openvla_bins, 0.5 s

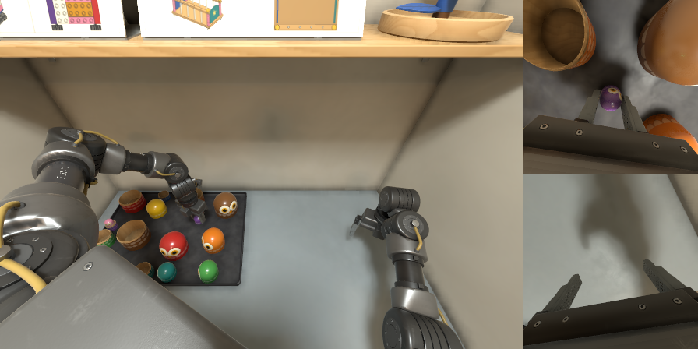R 371 223 693, 0 73 68, 88 33 -35, 110. L -265 181 846, 3 68 73, 90 30 -32, 38. Base. Head 29 43. Camera 737, 0 -73 -68

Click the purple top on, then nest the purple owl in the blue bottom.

128 128 128 128 128 128 255 123 116 117 128 128 128 63 128 128 128 128 128
